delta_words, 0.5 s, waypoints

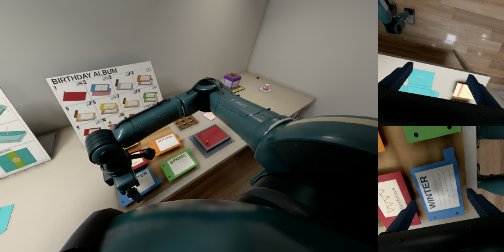R -186 435 170, 1 100 0, 57 0 -82, 101. L -553 234 -277, 0 100 0, -84 0 -54, 110. Base. Head -33 44. Camera 470, 0 70 72, 100 0 0

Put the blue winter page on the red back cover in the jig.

R down 7 close 6 L right 0 B500500500
